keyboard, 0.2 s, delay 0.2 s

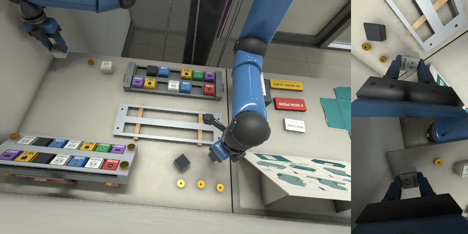R -447 557 541, -1 100 0, 100 1 -4, 44. L 176 557 123, 0 100 -1, 83 0 56, 44. Base. Camera 644, 5 91 41, 100 -6 0

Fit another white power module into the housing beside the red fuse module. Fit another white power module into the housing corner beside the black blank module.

R> d51 r1 s8 q13 x11 L> a7 r1 w43 e20 x11
